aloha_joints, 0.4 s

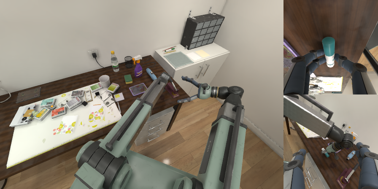R joints 13 93 61 71 -98 -25, 541 -48 280, 9 94 -32, 91 5 41, 126, tips 0 -75 146, 12 74 147, -12 74 147. L joints -9 83 176 -17 -99 45, 577 153 34, -23 32 -92, -81 -58 0, 19, tips 0 16 145, 12 -23 145, -12 -18 147. Torso joints 586. Camera 32 25 791, 59 21 -78, 34 -94 0
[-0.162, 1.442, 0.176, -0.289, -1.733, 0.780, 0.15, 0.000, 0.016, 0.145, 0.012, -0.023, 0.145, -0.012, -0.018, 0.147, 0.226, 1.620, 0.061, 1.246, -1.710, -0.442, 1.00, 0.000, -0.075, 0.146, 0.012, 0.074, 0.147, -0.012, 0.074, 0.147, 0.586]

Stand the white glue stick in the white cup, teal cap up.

[-0.063, 1.527, 0.122, -0.087, -1.598, 0.669, 0.04, 0.000, 0.010, 0.143, 0.012, -0.021, 0.145, -0.012, -0.008, 0.144, 0.226, 1.620, 0.061, 1.246, -1.710, -0.442, 1.00, 0.000, -0.075, 0.146, 0.012, 0.074, 0.147, -0.012, 0.074, 0.147, 0.586]
